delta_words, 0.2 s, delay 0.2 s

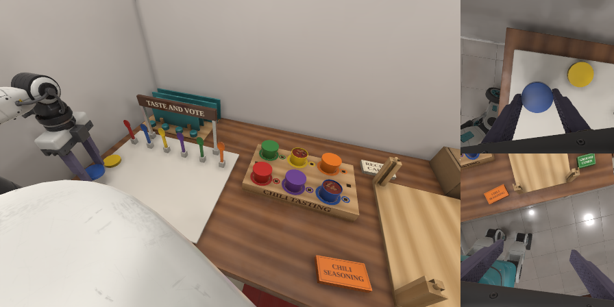R 340 140 -84, 0 100 0, 74 0 -68, 128. L -417 447 414, 0 100 0, 6 0 100, 59. Base. Head 43 42. Camera 526, 0 67 74, 100 0 0

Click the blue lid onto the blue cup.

R right 0 L right 81 up 51 near 6 tipaway 0 close 10 B500500500
